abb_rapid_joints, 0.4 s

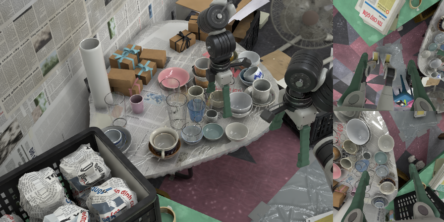R joints 37 50 -35 90 -61 -40 94, 370 -442 233, 0 0 -100, 0 100 0, 124. L joints 42 -5 -60 103 17 -113 44, 350 -57 410, 0 0 -100, 0 -100 0, 124. Torso joints 385. Camera 859 557 1300, -20 -68 -71, -94 34 -6
T_ROB_R: MoveAbsJ [36.9,49.6,-35.4,90.0,-61.1,-40.2,94.3], vmax, fine, tool0;
T_ROB_R: g_MoveTo 124.0;
T_ROB_L: MoveAbsJ [42.2,-4.8,-60.4,103.0,17.1,-113.2,44.5], vmax, fine, tool0;
T_ROB_L: g_MoveTo 124.0;
Set_torso [385.2];

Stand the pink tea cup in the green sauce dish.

T_ROB_R: MoveAbsJ [38.7,50.1,-37.2,89.3,-61.6,-40.8,88.4], vmax, fine, tool0;
T_ROB_R: g_MoveTo 120.0;
T_ROB_L: MoveAbsJ [41.4,-3.0,-60.6,103.9,15.7,-107.1,41.4], vmax, fine, tool0;
T_ROB_L: g_MoveTo 116.0;
